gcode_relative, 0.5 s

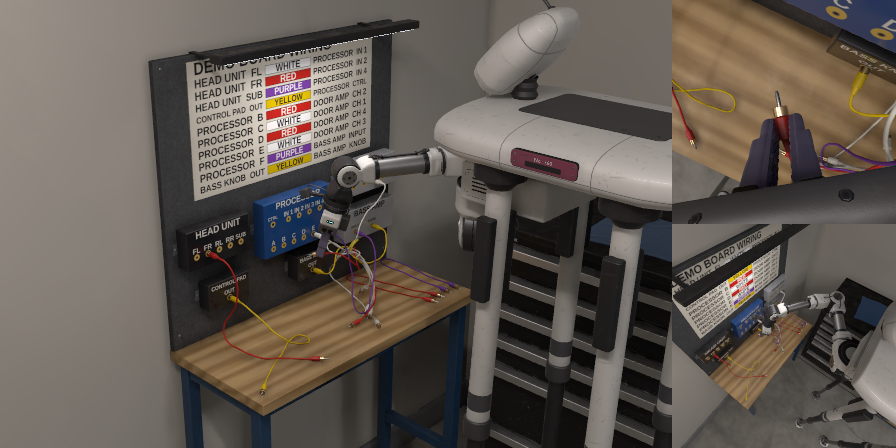R 715 32 199, 22 18 -96, 62 -79 -1, 11. Camera -781 1483 1117, 65 -66 -38, -71 -71 0

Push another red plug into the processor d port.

G91 G1 X22.0 Y-17.3 Z7.1 A3.8 B-5.2 C-32.2 S0.0
